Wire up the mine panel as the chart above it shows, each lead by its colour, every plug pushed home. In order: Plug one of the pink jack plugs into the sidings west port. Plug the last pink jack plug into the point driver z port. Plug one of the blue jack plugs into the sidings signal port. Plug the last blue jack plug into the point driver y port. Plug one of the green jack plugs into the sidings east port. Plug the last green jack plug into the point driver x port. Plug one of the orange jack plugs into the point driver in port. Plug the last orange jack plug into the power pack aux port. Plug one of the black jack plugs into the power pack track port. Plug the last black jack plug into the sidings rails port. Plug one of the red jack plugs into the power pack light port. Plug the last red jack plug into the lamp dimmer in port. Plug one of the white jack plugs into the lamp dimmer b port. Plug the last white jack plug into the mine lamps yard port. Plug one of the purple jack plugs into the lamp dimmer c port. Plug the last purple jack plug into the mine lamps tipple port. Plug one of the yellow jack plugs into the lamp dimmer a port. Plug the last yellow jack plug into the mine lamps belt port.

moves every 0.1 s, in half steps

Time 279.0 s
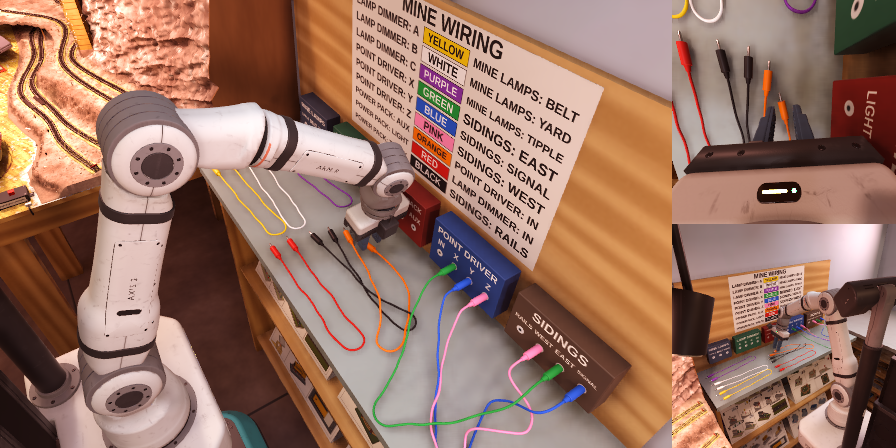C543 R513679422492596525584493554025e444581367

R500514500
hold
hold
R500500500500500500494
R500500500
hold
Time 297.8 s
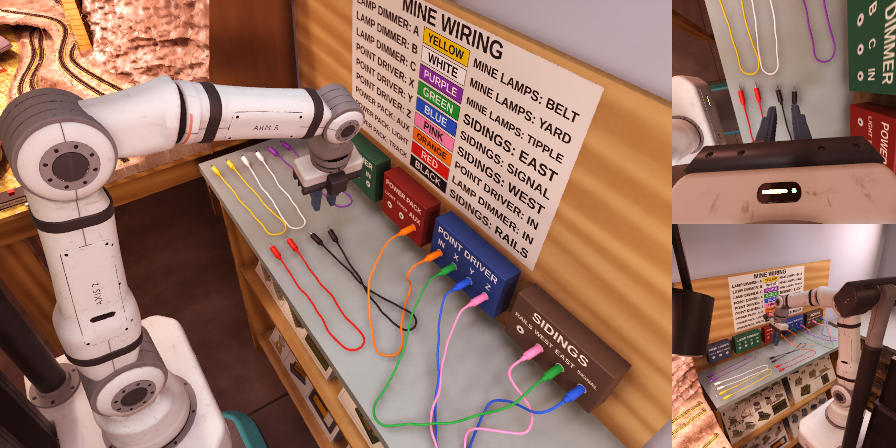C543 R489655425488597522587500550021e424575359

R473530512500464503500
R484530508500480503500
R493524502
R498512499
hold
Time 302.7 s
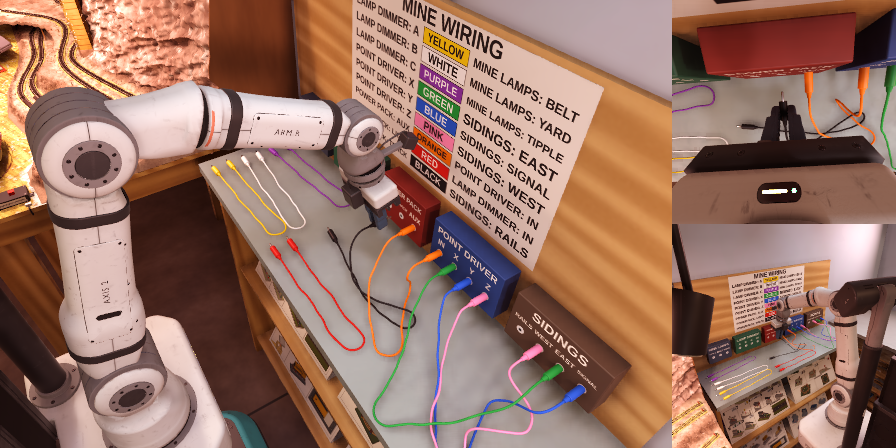C543 R518660418522597513552500415011e429576361

R521516512
hold
R502502501
hold
hold
R506498502
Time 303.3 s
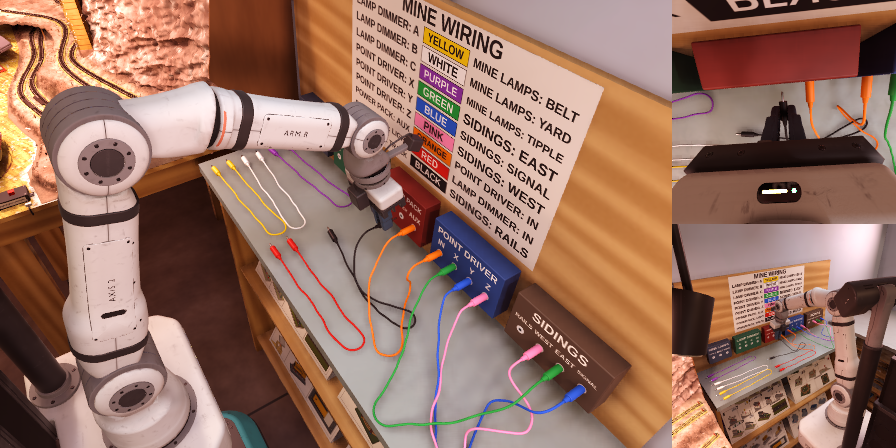C543 R519662419522597513552500415011e432576363

R509498505
R512498507
R514498508
R515500510
R517500511
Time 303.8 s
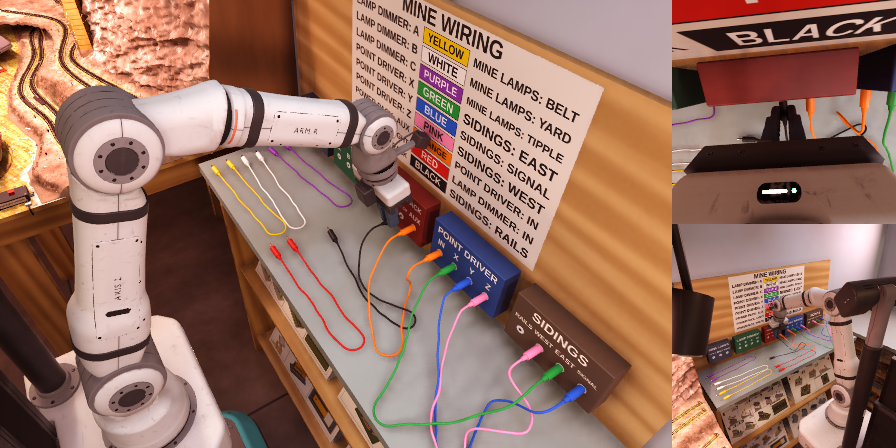C543 R523662421522597513552500415011e435577365

R521498512
R521498512
R517498511
R512498507
hold
hold
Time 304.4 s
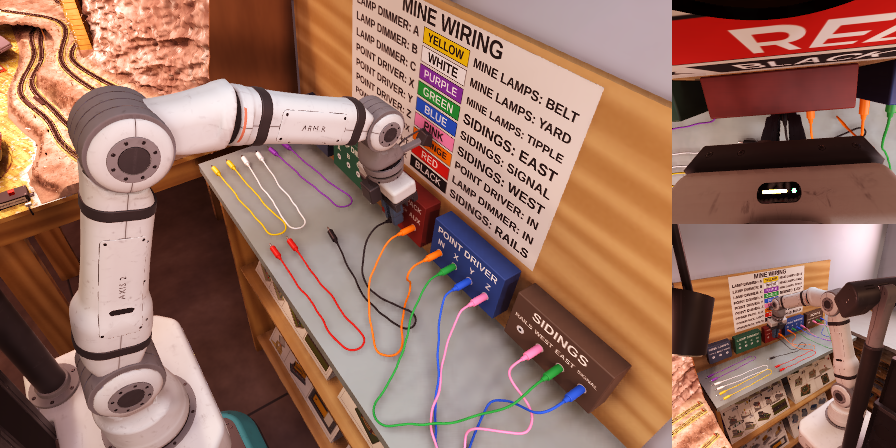C543 R525662422521597512552500415011e438578367

R506498502
R498498499
R497498498
hold
hold
R498498499
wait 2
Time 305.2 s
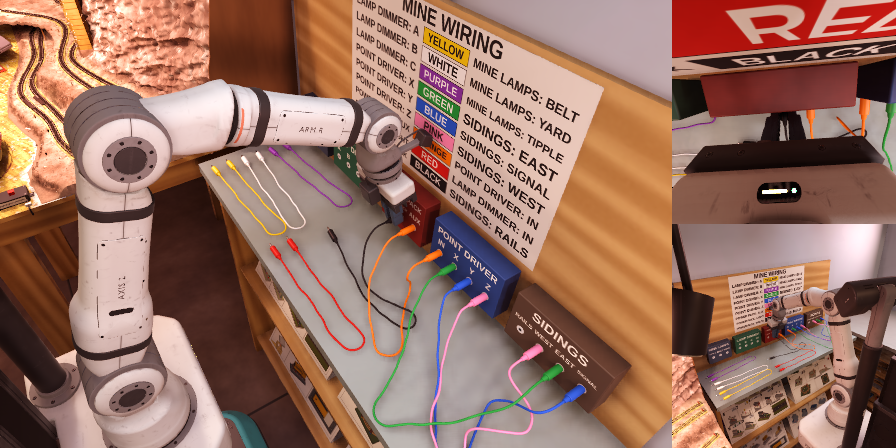C543 R525662422522597513552500415011e437578366

hold
R500500500
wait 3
R500500500500500500515
R500500500500500500510
hold
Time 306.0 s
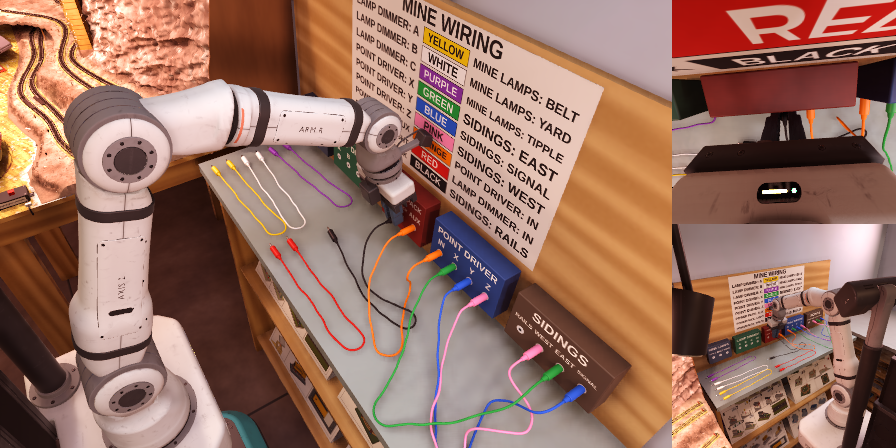C543 R525662422522597513552500415015e437578366

hold
hold
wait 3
R495492496
R488482493
R479466488
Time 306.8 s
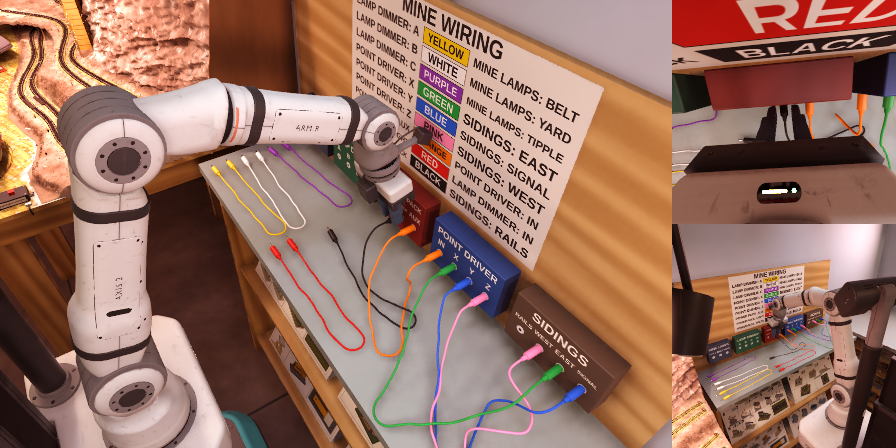C543 R523659421522597513552500415021e435578365

R472456488500494500500
R467464494502474501500
R462480506502454501500
R463494511500444500500
R463500514500440500500
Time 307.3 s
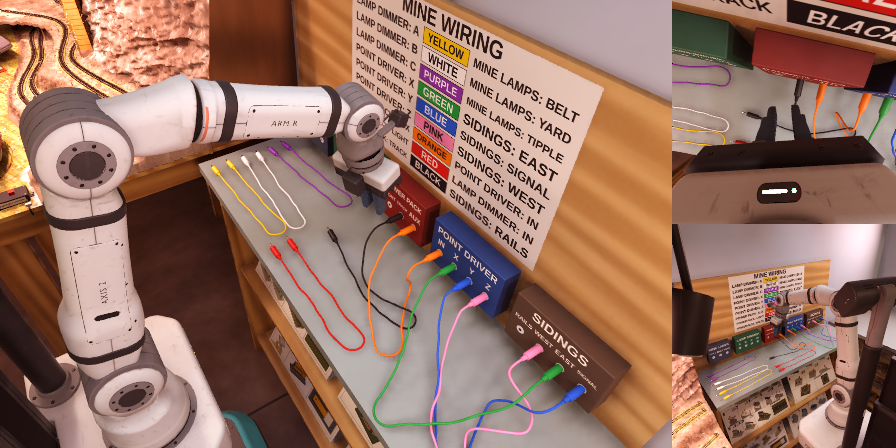C543 R514653421517597520577500437021e428575361

R463502514502440501500
R465500515502440501500
R465500515500440500500
R465502515500440500500
R463502514500442500500
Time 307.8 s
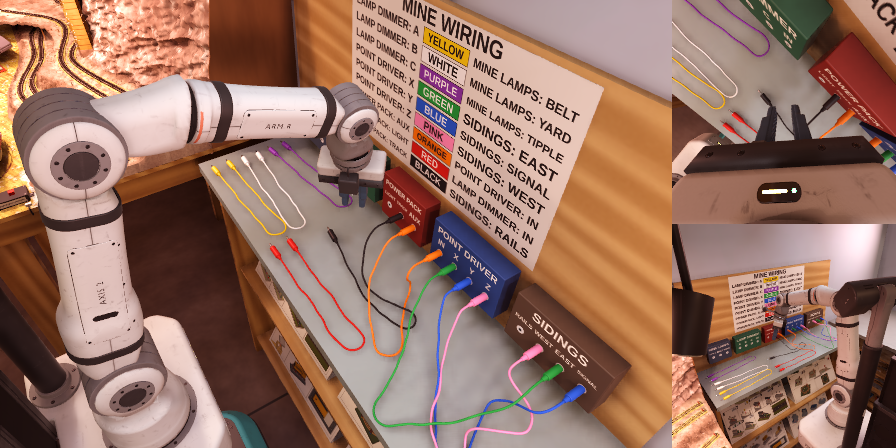C543 R504654425504597526599500487021e427575360

R463502514499442502500
R465502515500442503500
R466506514502444501500
R471516510502452501500
R479528507500464500500
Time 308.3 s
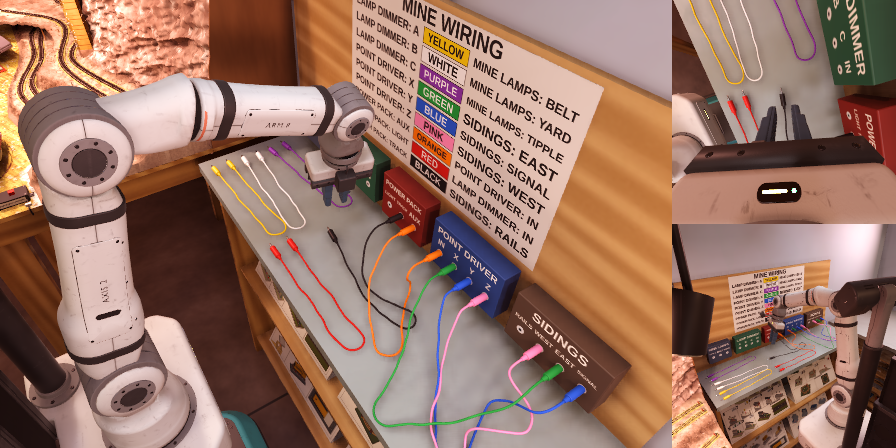C543 R496656429491597524594500535021e428576362

R489532504500482500500
R496524502500494500500
R500510500
hold
hold
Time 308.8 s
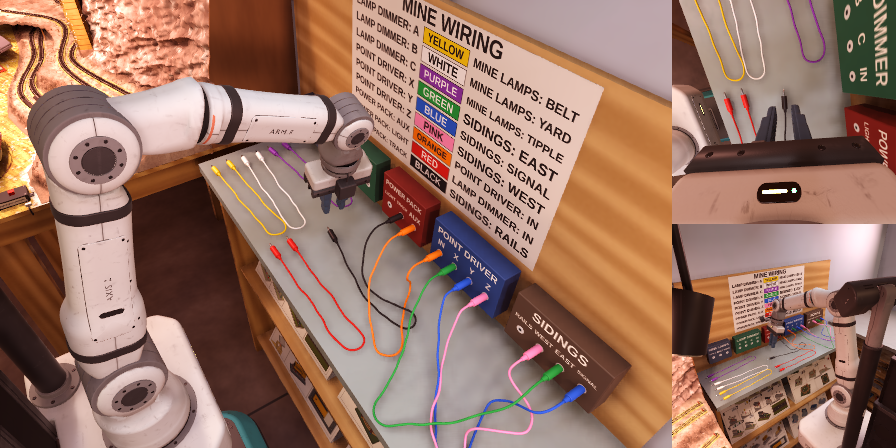C543 R495660429490597524592500540021e429576363

hold
R500500500
R500504500
R500510500
R500520500
R500532500
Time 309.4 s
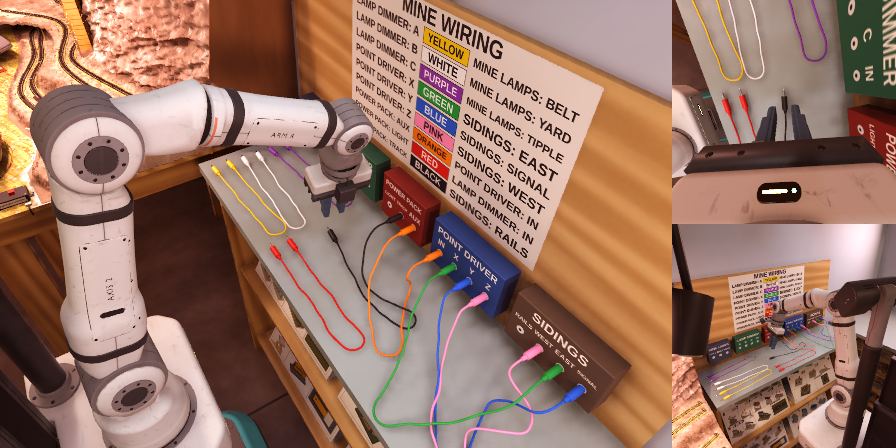C543 R495664429490597524592500540021e430576363

R500546500
R499560502
R499562502
R500554500
R498540499
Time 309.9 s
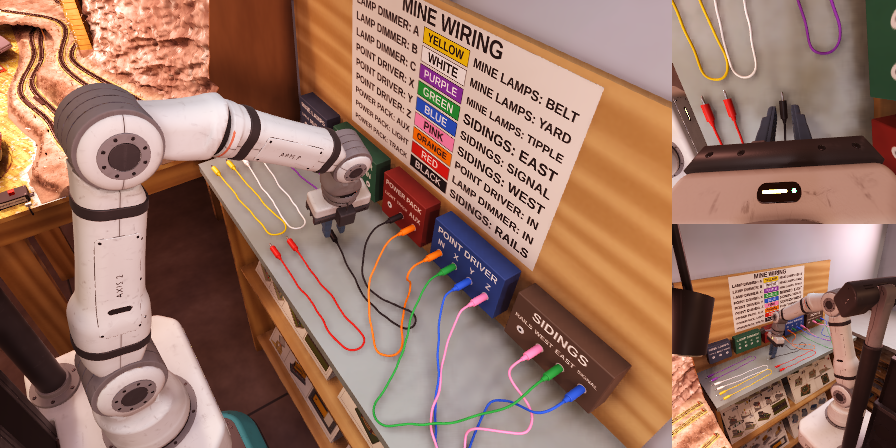C543 R495678429489597523592500540021e434578367

R498524499
R500512500
hold
R500502500
R500500500500500500479
